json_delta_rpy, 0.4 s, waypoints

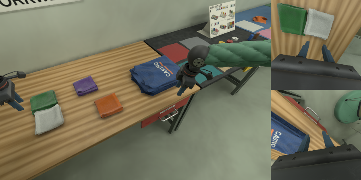R 593 -224 983, 5 13 -99, -100 9 -4, 44. L 500 541 983, 1 0 -100, -86 -51 0, 44. Base. Head 0 48. Camera 138 2 1491, 66 0 -75, 0 -100 0

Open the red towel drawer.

{"right": {"position": {"x": 0.2, "y": -0.2, "z": -0.1}}, "left": {"position": {"x": -29.6, "y": 23.1, "z": -0.5}, "rotation": {"roll": 0.2, "pitch": 0.0, "yaw": 3.4}}, "base": {"forward": -1.6, "left": 3.9, "turn_left": -3.0}}
